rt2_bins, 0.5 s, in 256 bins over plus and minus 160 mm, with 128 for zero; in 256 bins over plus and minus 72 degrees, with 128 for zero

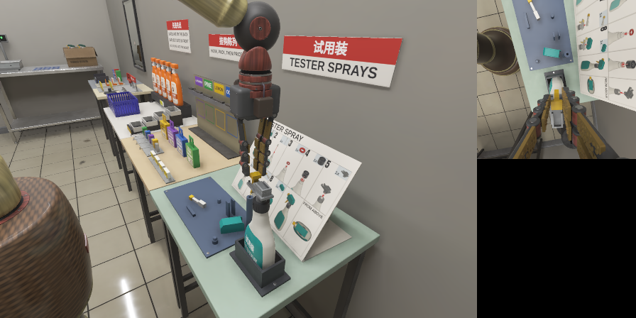R 588 -278 273, 0 0 -100, 99 -14 0, 21. Camera 297 -689 548, 47 76 -46, 85 -53 0

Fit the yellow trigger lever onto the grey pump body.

0 128 128 118 128 128 128 222
